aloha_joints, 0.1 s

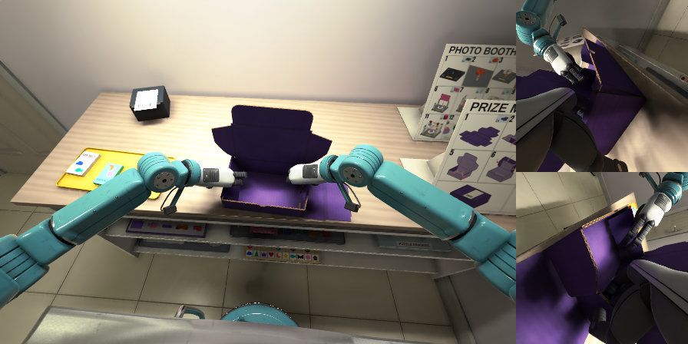R joints 47 35 -60 100 50 -51 -43, 513 -94 28, 44 -8 -89, 6 100 -6, 0, tips 17 36 107, 20 50 108, 6 45 61. L joints 31 40 -44 107 53 -44 -54, 493 126 31, 52 -3 -86, -8 99 -8, 67, tips 15 -6 124, 21 -88 125, 4 -87 125. Torso joints 279. Base. Head 5 54. Camera 150 6 564, 58 5 -81, 8 -100 0
[0.537, 0.695, -0.774, 1.866, 0.932, -0.768, -0.941, 0.70, 0.015, -0.006, 0.124, 0.021, -0.088, 0.125, 0.004, -0.087, 0.125, 0.823, 0.605, -1.040, 1.745, 0.880, -0.894, -0.759, 0.00, 0.017, 0.036, 0.107, 0.020, 0.050, 0.108, 0.006, 0.045, 0.061, 0.279, 0.000, 0.000, 0.000, 0.079, 0.948]

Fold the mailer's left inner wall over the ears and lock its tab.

[0.565, 0.706, -0.818, 1.846, 0.937, -0.717, -1.085, 0.70, 0.015, -0.006, 0.124, 0.021, -0.087, 0.125, 0.004, -0.088, 0.125, 0.815, 0.600, -1.048, 1.722, 0.883, -0.882, -0.773, 0.00, 0.021, 0.060, 0.092, 0.023, 0.031, 0.092, 0.007, 0.045, 0.063, 0.278, 0.000, 0.000, 0.000, 0.078, 0.949]
